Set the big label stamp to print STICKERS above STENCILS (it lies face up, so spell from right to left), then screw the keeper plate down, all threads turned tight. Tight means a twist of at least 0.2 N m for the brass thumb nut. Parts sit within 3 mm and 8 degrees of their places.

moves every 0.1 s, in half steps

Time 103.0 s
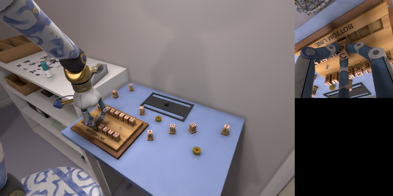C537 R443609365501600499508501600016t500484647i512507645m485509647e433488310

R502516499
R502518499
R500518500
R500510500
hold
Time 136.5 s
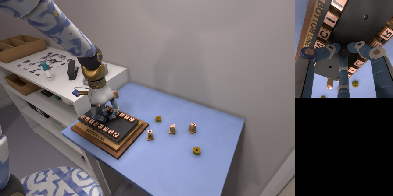C537 R453610372500600500557500582014t500485645i513507645m487507645e436491316

R502510499e494506508
R502510499
R499510498
R500510500
R500510500
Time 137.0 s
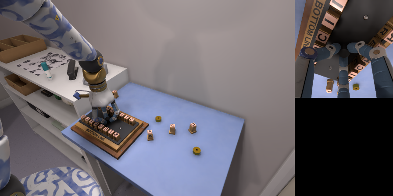C537 R453613372500600500557500582014t500485645i513507645m487507645e436492318

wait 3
Rt500509496i489493494m511494494
R500498500t500502499i497498499m503498499
Rt500499500i501500500m499500500
Rt500499500i501501500m499501500
Rt500498500i501501500m499501500
Rt500498500i502501500m498501500
R500496500t500493500i506504500m494504500
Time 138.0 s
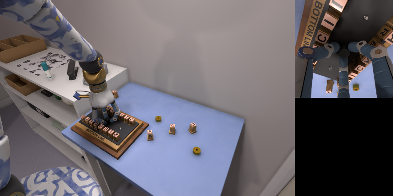C537 R453613372500600500557500582021t500482646i516509646m484509646e436492318

R502490499t500492500i507504500m493504500
R503480500t500493501
R508472501i503502501m497502501
R525468505i502501501
R549472508m499501500
